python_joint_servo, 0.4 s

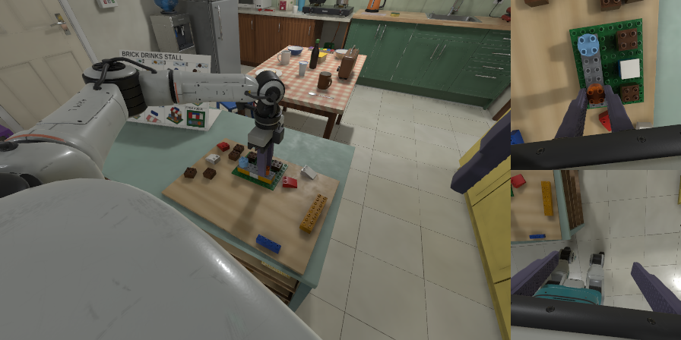R joints 138 25 -100 96 -46 97 -110, 363 -84 370, 0 0 -100, 0 -100 0, 128. L joints 86 56 -92 93 -93 84 -41, 490 328 62, 0 0 -100, 97 22 0, 30. Torso joints 371. Base. Head 41 45. Camera 131 53 512, 53 46 -71, 66 -75 0
right.servo_j([2.402, 0.444, -1.738, 1.674, -0.809, 1.701, -1.924])
right.gripper.move(0.128)
left.servo_j([1.500, 0.984, -1.613, 1.615, -1.618, 1.472, -0.710])
left.gripper.move(0.030)
torso.move(0.371)
base.move(0.000, 0.000, 0.000)
head.move(0.720, 0.792)

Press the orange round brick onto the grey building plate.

left.servo_j([1.499, 0.985, -1.613, 1.617, -1.618, 1.472, -0.709])
left.gripper.move(0.042)
